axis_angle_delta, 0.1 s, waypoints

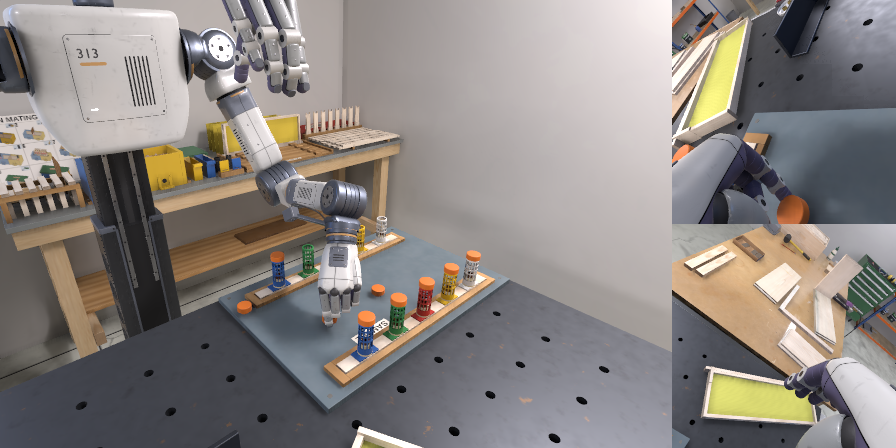R 634 30 1337, 0 0 -100, 100 0 0, 96, tips 15 -12 123, 21 106 124, 4 106 125, -13 107 122, -28 104 102. L 569 176 896, 0 0 -100, -71 70 0, 10, tips 15 -28 124, 15 -64 125, 7 -43 71, -10 -40 63, -21 -39 57. Base. Camera 1039 -214 1378, -69 59 -43, 65 76 1

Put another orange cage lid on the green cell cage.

right position: 0.0 0.0 0.0; thumb: 0.0 0.0 0.0
left position: -0.2 0.2 1.9; rotation: 0.41 -0.40 -0.82 0.9; gripper: 0.0; thumb: 0.5 -4.2 -2.2; index: 0.8 4.0 -2.3; middle: 0.0 0.0 -0.2; ring: 0.0 0.0 -0.2; little: 0.1 -0.1 -0.2
base: 0.0 -0.1 0.0
